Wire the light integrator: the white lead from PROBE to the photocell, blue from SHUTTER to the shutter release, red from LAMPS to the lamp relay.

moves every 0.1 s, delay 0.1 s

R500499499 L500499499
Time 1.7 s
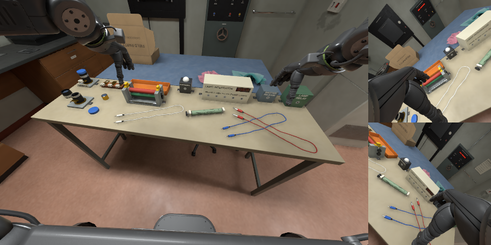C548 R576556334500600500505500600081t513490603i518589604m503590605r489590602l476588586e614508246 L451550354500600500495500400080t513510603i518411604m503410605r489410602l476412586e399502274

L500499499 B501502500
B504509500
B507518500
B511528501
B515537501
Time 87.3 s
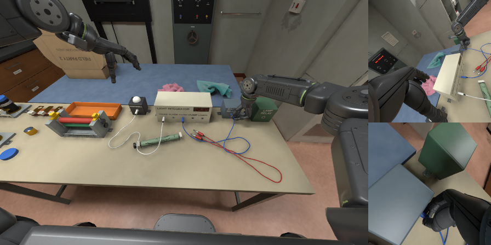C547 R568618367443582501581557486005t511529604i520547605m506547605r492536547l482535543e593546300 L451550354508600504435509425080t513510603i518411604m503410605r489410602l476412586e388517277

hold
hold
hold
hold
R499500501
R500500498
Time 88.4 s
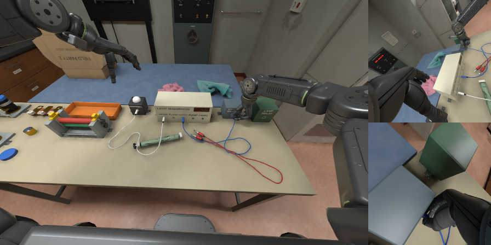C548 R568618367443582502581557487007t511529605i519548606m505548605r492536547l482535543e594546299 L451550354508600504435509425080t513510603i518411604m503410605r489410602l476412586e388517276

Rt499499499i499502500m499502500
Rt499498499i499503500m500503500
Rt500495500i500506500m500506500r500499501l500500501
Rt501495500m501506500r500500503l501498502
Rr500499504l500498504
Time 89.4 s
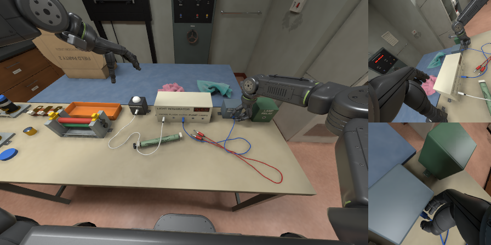C548 R568617366443582502581557487022t512522604i519556606m505556605r492534554l482533547e595545298 L451550354508600504435509425080t513510603i518411604m503410605r489410602l476412586e388517275

R471478469502484500500m500501500r500500501l500500501
R461483470503475499500i500501500l500500501
R459488474503469497500t500499500i500501500m500501500l501500502
R460493478504468492500l501500502e489486505
R463495480506468487500t500498500i500501500m500501500
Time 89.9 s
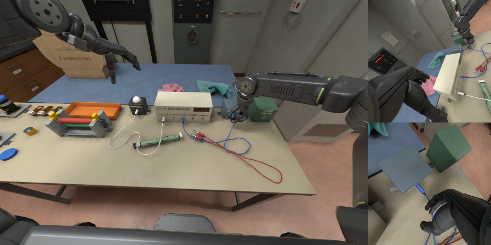C548 R556610355446583490583555511024t512521604i520558605m505558605r492534555l482533549e599539295 L451550354508600504435509425080t513510603i518411604m503410605r489410602l476412586e388517276

R465496482509470483500m500501500
R466497483511472482500
R467498483513473481500
R467500483515473482500i500501500e473481510
R468501483517474483500e467476510
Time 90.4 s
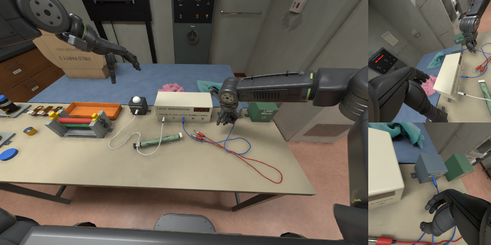C548 R543610349472595485581531549026t512520604i520558605m505559605r492534555l482533550e592532298 L451550354508600504435509425080t513510603i518411604m503410605r489410602l476412586e388517276

R468502483517475485500e463477510
R467504483516479487500e461483511
R466507483514483489500e461492512
R470511487511488493500
R476515491
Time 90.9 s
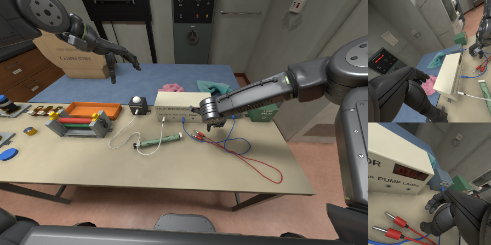C548 R531611343495600501565503576027t512520604i520559605m505559605r492534555l482533550e578525302 L451550354508600504435509425080t513510603i518411604m503410605r489410602l476412586e388517276

R485512495
hold
R498502499500500500500
R500500499
hold
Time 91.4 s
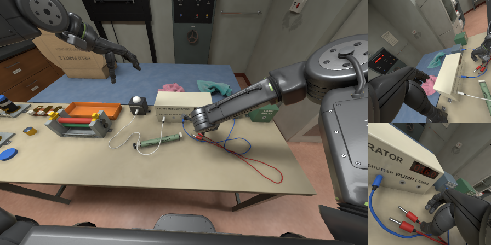C548 R526615342497600505562498578027t512520604i520559605m505559605r492534555l482533550e571527305 L451550354508600504435509425080t513510603i518411604m503410605r489410602l476412586e388517276

hold
R492504508t501501500i500499500
R485509516t501505499i500498500m500497499
R479516521t500502500i500499500m500497499
R479521520t500502500m500498500
R484522514t501507499i499496499m500496499r500500499l500500499e478520509
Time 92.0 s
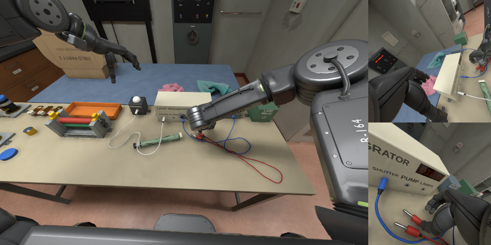C548 R522617346497600504562499578022t513522604i520558605m505557605r492534555l482533550e567530307 L451550354508600504435509425080t513510603i518411604m503410605r489410602l476412586e388517276

R491521507501500500500t500500501i499500500m500500501r499500500l500499500
R497516502t500506499i500497500m500497499r500500499l500500499
R502512498t499497501i501500501m500502501r500500501l500500501
R506507495
R510503493
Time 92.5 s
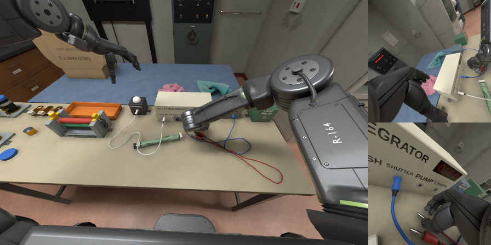C548 R518625350497600505562498578016t513526604i520556605m505554605r492534555l482533549e562536310 L451550354508600504435509425080t513510603i518411604m503410605r489410602l476412586e388517276

R513501495t500498500
R515500499
R514499502500502500500
R513499503500504500500
R510499499500505500500
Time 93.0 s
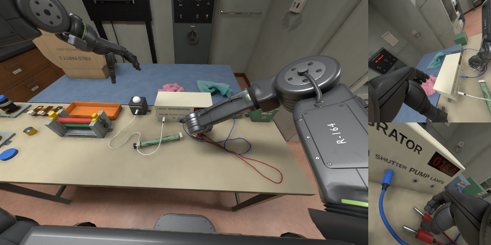C548 R522626349497600505563498578021t512522604i520556605m505556606r492534556l482533550e565536309 L451550354508600504435509425080t513510603i518411604m503410605r489410602l476412586e388517276

R509500494500506500500
R508501489
R508501488e502497499
R506501490
hold
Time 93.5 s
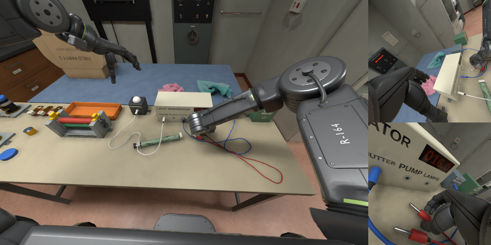C548 R526626347497600505567498574021t512522604i520556605m505556605r492534556l482533550e567536309 L451550354508600504435509425080t513510603i518411604m503410605r489410602l476412586e388517276

hold
hold
hold
R500500498500498500500
R500500497500497500500t500502500i500497500m500497500
R500500497500496500500t500505500i500494500m500495500
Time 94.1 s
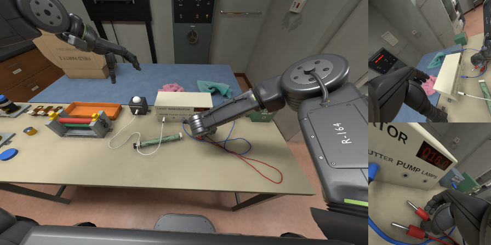C548 R526626346498600505567498574021t512523604i520556605m505556605r492534556l482533550e567535309 L451550354508600504435509425080t513510603i518411604m503410605r489410602l476412586e388517276

Rm500495500
Rt500504500i500494500m500495500
Rt500499500i499499500m500495500
Rm500495500
Rm500495500
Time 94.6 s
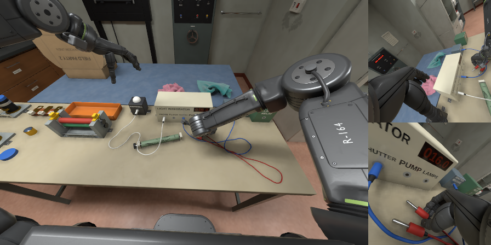C548 R526626345498600505565498576012t513526605i521551606m505549605r492534556l482533550e568535308 L451550354508600504435509425080t513510603i518411604m503410605r489410602l476412586e388517276

Rm500495500
Rt500501500i500498500m500497500
Rt500507499i500495499m500498499r500500499l500500499
Rt501513496i499493497m500497497r500500497l500500498
Rt501517495i499492497m500495496l501500498
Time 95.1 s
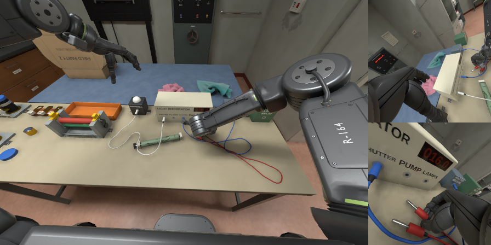C548 R526626345498600505565498576010t513524605i520550606m505545606r492534556l482533550e568535308 L451550354508600504435509425080t513510603i518411604m503410605r489410602l476412586e388517276

R500499499500501501500l501500498
R501493499498503502500m499493497r500500498l501500498
R501487499495506504500r500500498
R502484500490512508500i498492497r500500498l500500498
R502485499486518513500
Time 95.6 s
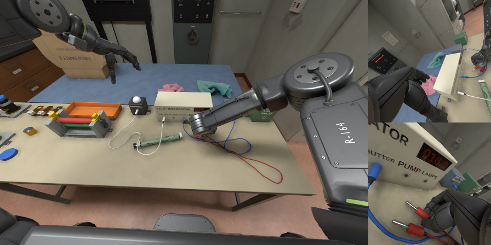C548 R526625345496600503566500575008t512526604i520549605m505545605r492533552l483533547e569534308 L451550354508600504435509425080t513510603i518411604m503410605r489410602l476412586e388517276

R503487499484523516500t502516495r500500498l500500498
R503488498484526518500
R503489497485527519500e523506494
R503490496486528520500r500501498l500501499e524507493
R503491494487528521500e526509492
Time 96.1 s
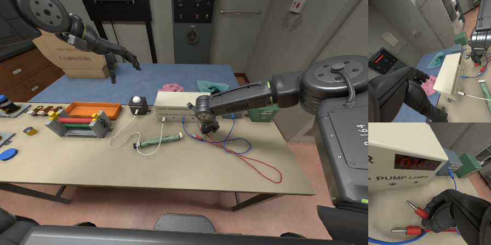C548 R526620344474596488582528550008t512526604i519549605m505545605r492533550l482533545e577535306 L451550354508600504435509425080t513510603i518411604m503410605r489410602l476412586e388517276

R503492493489529521500e527510491
R503493490492531517500e524507491
R502494488495533513500e518502492
R501495486497531508500r499501499l500501499e512500494
R500497487498528504500
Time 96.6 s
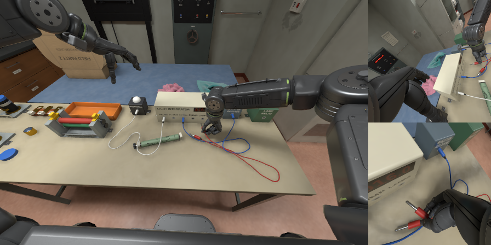C548 R526617342446584493584554510008t512526604i519549605m505545605r492534548l482534544e586537302 L451550354508600504435509425080t513510603i518411604m503410605r489410602l476412586e388517276

R499502493498522501500
R500506500498517500500
R500507502
hold
hold
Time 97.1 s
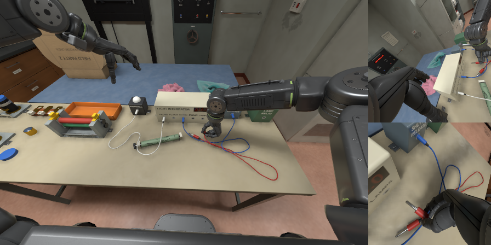C548 R526617340444582507581557483008t512526604i519549605m505545605r491535547l482535543e587538302 L451550354508600504435509425080t513510603i518411604m503410605r489410602l476412586e388517276

hold
R500499499
hold
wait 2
R501500505502497500500
R501500511504494500500
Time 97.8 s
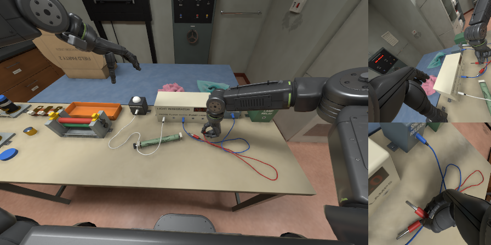C548 R525618340444582508581556482008t512526604i519549605m505545605r491535547l482535543e587538302 L451550354508600504435509425080t513510603i518411604m503410605r489410602l476412586e388517276

R501501516505492500500
R501501519505492500500
R501501517
R501500515
R501500513501499501500
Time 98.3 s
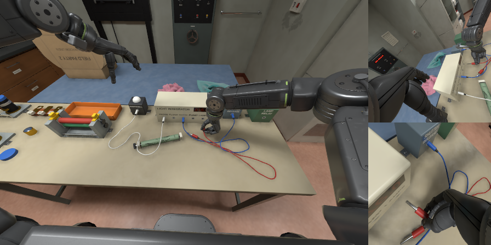C548 R526618346443582507582557492008t512526604i519549605m505545605r491535547l482535543e586539303 L451550354508600504435509425080t513510603i518411604m503410605r489410602l476412586e388517276

R501499512
R501499511
R501499510501500500500
hold
hold
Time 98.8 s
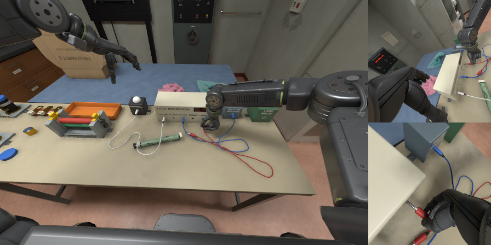C548 R526618352443582507581558494008t512526604i519549605m505545605r491535547l482535543e584541304 L451550354508600504435509425080t513510603i518411604m503410605r489410602l476412586e388517276

hold
hold
R501499503t502518494i499490497m500492496r500501500
R501499507t503522492i498488496m499490495
R501499510
R500499511t503523491m499489495
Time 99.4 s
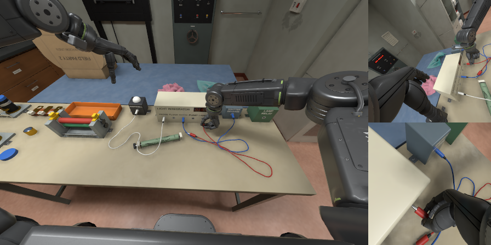C548 R526618353443582507582557494008t512527604i520549606m505545605r491536547l482535543e583541304 L451550354508600504435509425080t513510603i518411604m503410605r489410602l476412586e388517276

R500499512t503523491i498488495
R500499513
R500499514
R500499515e490501504
hold
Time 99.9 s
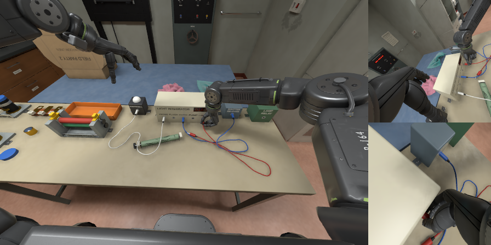C548 R526618358443582507582557494007t510527604i519549606m504545606r491536547l482535543e581543306 L451550354508600504435509425080t513510603i518411604m503410605r489410602l476412586e388517276

hold
R500498505
hold
hold
R500499501
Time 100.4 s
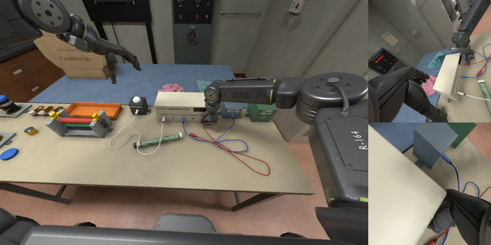C547 R526619360443582507582557494007t510527604i519549606m503546606r491536547l482535543e579543307 L451550355508600504435509425080t513510603i518411604m503410605r489410602l476412586e388517277

R501499498
R501499496
R501499496i499487495
Rt504516495i500492497m501493496r500500501l500500501
Rt502504498i500502499m501505498r500497503l501498504
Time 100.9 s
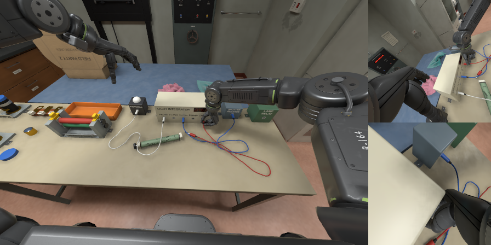C548 R526619358443582507582557494007t511527604i520549606m504545606r491536547l482535543e581542306 L451551354508600504435509425080t513510603i518411604m503410605r489410602l476412586e388517276

Rt501495500i500508500m501512500r500497506
Rt501493500i500509500m501513500r500499506l501499505
Rt501492501i500507500r500501504l500500504
Rt500496500i500503500m500503500r500501503
Rt500499500
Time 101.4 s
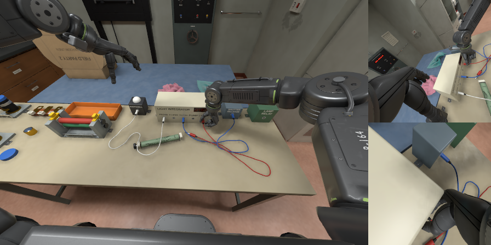C548 R526619358443582507582558494026t513520605i520558605m506559605r492534554l482533549e581542306 L451550354508600504435509425080t513510603i518411604m503410605r489410602l476412586e388517276

R501498498
R505491493500497500500
R508483488500493500500
R508479484500485500500
R504481483500476500500
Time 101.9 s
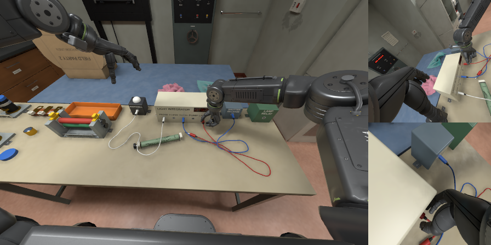C548 R528616356443582505582557497026t513520604i520559605m505558605r492534556l482533550e583541304 L451550354508600504435509425080t513510603i518411604m503410605r489410602l476412586e388517275

R499485484501470498500
R495489485502467496500m500501500e500491498
R491491486504467491500
R489493487506467487500
R488495487509469484500
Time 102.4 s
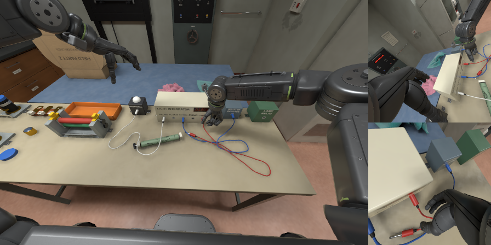C548 R526610350450585485579552531026t513520604i520559605m505559605r492534556l482533550e585536302 L451550354508600504435509425080t513510603i518411604m503410605r489410602l476412586e388517276

R488496487511470483500t500499500i500501500
R488498486513471483500
R487499486515472484500
R487501487516472485500e480485503
R487502488517474487500
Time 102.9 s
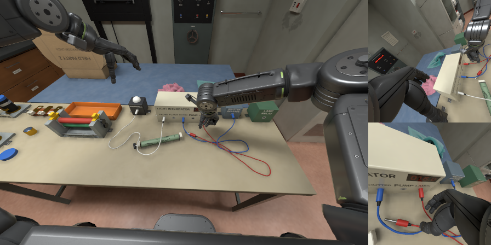C548 R522610345477596485568527568027t513519604i520559605m505559605r492534556l482533550e579531304 L451550354508600504435509425080t513510603i518411604m503410605r489410602l476412586e388517276

R487504488516476488500
R488506490516480490500
R489511492513486493500
R490514494509490495500
R493512496
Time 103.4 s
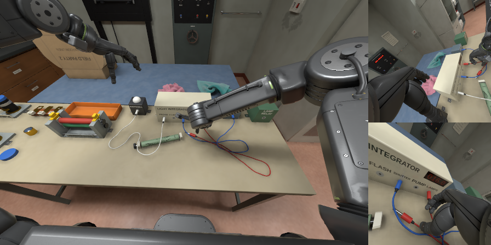C548 R518613342495600501548502588027t513519604i520559605m505559605r492534556l482533550e572527305 L451550354508600504435509425080t513510603i518411604m503410605r489410602l476412586e388517276

R496507498
R499503499501499500500
hold
hold
hold
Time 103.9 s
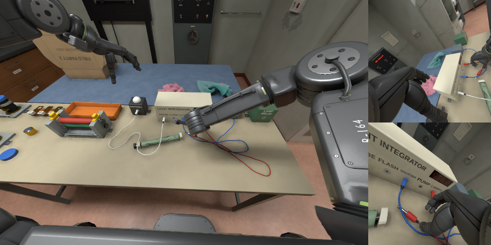C548 R516616342496600504544498590027t513519604i520559605m505559605r492534556l482533550e569529307 L451550354508600504435509425080t513510603i518411604m503410605r489410602l476412586e388517276

R500505502t500503500i500497500m500497500
R499511505500501500500t500504499m500498499
R498517506t501511498i499494499m500495499r500500498l500500499e491512505
R497521505t500501500i500498500m500499500r500499500l500499500e488515506
R497520503t500507499i500495499m500496499r500500499l500500499
R497518501t499496501i501502500m500501500r500500501l500500501
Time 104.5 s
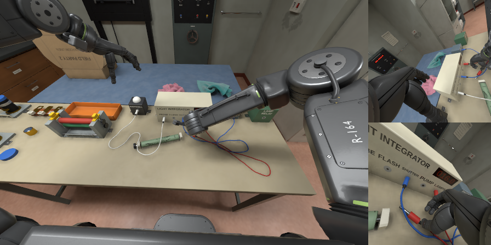C548 R516620344496600504545498589016t513526603i519555605m505555605r492534555l482533550e567532308 L451550354508600504435509425080t513510603i518411604m503410605r489410602l476412586e388517276

R498513498i500502500m500501501
R499511497m500502501
R499507496
R499506496
R500503496
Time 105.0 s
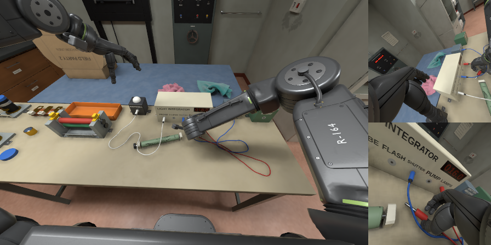C548 R515626344496600504545498589020t512523604i520556605m505556605r492534556l482533550e565537309 L451550354508600504435509425080t513510603i518411604m503410605r489410602l476412586e388517276

hold
hold
hold
hold
R501500499500497500500
R501500499500494500500t500502500i500498500m500498500
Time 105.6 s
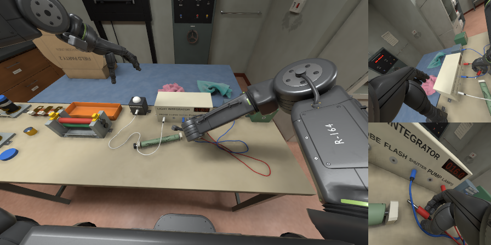C548 R514627343496600504545498589021t513523604i520556605m505556605r492534556l482533550e565537310 L451550354508600504435509425080t513510603i518411604m503410605r489410602l476412586e388517276

Rt500504500i500496500m500495500
hold
Rt500504500i500496500m500495500
Rt500503500i500496500m500495500
Rt500502500i500501500m500495500
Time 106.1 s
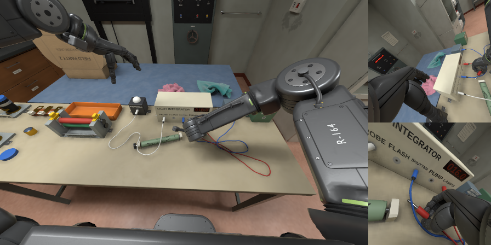C548 R514627343496600504540498591012t513526604i520552605m505550605r492534556l482533550e565537309 L451550354508600504435509425080t513510603i518411604m503410605r489410602l476412586e388517276

Rt500499500i500501500m500495500
Rm500495500
Rt500505499i500497499m500499499l501500499
Rt500511497i499494499m500497498r500500498l501500498
Rt501517495i499492498m500495497
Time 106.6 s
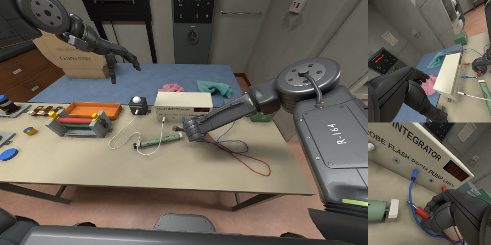C548 R514626343496600504540498591011t513525605i520552605m505546605r492534556l482533550e566537309 L451550354508600504435509425080t513510603i518411604m503410605r489410602l476412586e388517276

Rr500500497l500500498
R502499499t501515495i499492498m499494497l500500498
R506490498r500500498
R514479497500500501500r500500498l501500498e515483493
R530468496499502501500e531473486
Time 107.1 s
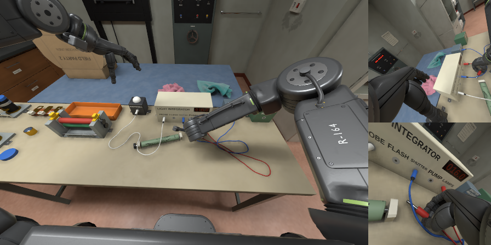C548 R515625343496600504540498591008t513528604i520551606m505547605r492534552l482533547e566537309 L451550354508600504435509425080t513510603i518411604m503410605r489410602l476412586e388517276

R547462495496504502500t501515495i499492497m500493497r500500498l500500498e546468478
R561465495490512504500e557473472
R568472495485519507500r500500498l500500498e560481468
R567481496482526510500e555492469
R563488497481529511500e549499471
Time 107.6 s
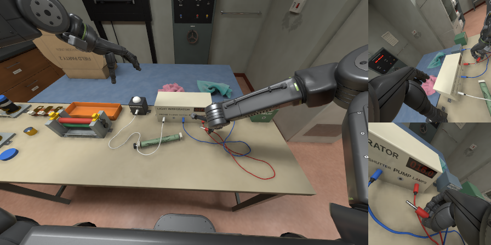C548 R534613341491599494552510585008t512528604i520550605m505547605r492533549l482533544e583526301 L451550354508600504435509425080t513510603i518411604m503410605r489410602l476412586e388517276

R559492497481531513500r500501499l500501499e544505473
R558494497482532514500
R558496496484532515500
R559498496486532516500
R561500496488533516500r500501499l500501499
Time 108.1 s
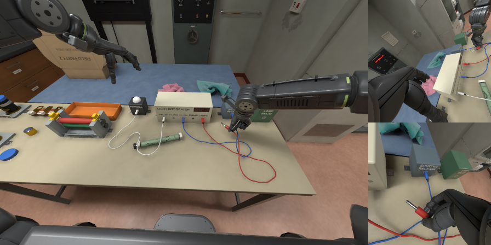C548 R557610340466592480576539551008t512528604i520550605m505547605r492534548l482534543e602528289 L451550354508600504435509425080t513510603i518411604m503410605r489410602l476412586e388517276

R562501496491534515500e533517468
R564502495494536512500e529514468
R566503495496537507500
R570505495497536503500r499501499
R573507496497533501500
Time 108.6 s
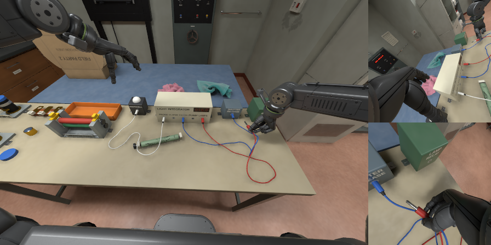C548 R581610339444582493582557508008t512528604i520550605m505547605r492535547l482535542e615534275 L451550354508600504435509425080t513510603i518411604m503410605r489410602l476412586e387517276

R570510498498525500500
R563514501499517500500
R548517504500509499500
R534518506
R519513505
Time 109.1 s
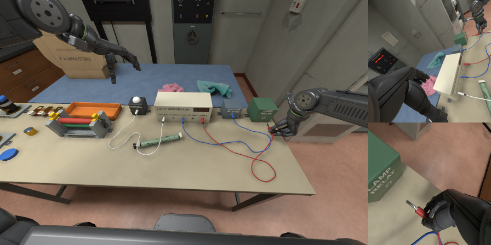C548 R605616339443582508580558483008t512528604i520550605m505547605r491536547l482535542e620540268 L451550354508600504435509425080t513510603i518411604m503410605r489410602l476412586e387517276

hold
R502502501
hold
hold
hold
